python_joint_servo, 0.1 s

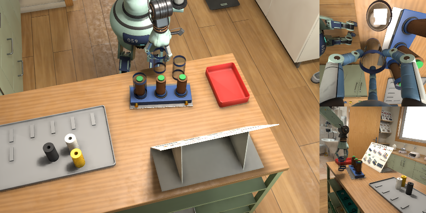R joints -24 5 116 -5 51 38, 354 155 152, 1 0 -100, 98 -19 1, 51, tips 0 -33 146, 30 17 146, -28 16 146. Torso joints 269. Base. Camera 1392 249 1276, -56 -5 -83, -10 99 1
arm.servo_j([-0.418, 0.086, 2.030, -0.082, 0.893, 0.656])
arm.gripper.move(0.051)
arm.move_thumb(0.000, -0.033, 0.146)
arm.move_index(0.030, 0.017, 0.146)
arm.move_middle(-0.028, 0.016, 0.146)
torso.move(0.269)
base.move(0.000, 0.000, 0.000)

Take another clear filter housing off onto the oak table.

arm.servo_j([-0.411, 0.120, 2.070, -0.080, 0.813, 1.115])
arm.gripper.move(0.036)
arm.move_thumb(0.000, -0.008, 0.136)
arm.move_index(-0.001, -0.001, 0.130)
arm.move_middle(0.002, 0.000, 0.131)
